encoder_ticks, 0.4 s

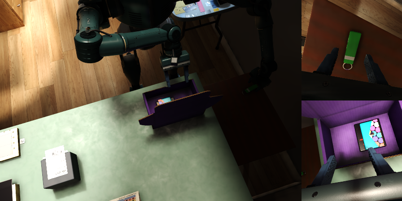R joints 113 8 -104 115 -105 81 -70, 412 32 419, 55 -1 -84, -2 -100 0, 68. L joints 53 62 -99 59 -83 45 -82, 392 530 45, 0 0 -100, 97 22 0, 56. Torso joints 440. Base. Camera 818 -151 1259, -39 6 -92, 27 96 -6
3335,2134,870,3352,851,2975,1256,68,2650,2753,923,2720,1106,2561,1120,56,440,0,0,2048

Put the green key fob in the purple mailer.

3335,2134,870,3352,851,2975,1256,68,2617,2715,932,2659,1132,2543,1092,56,440,0,0,2048
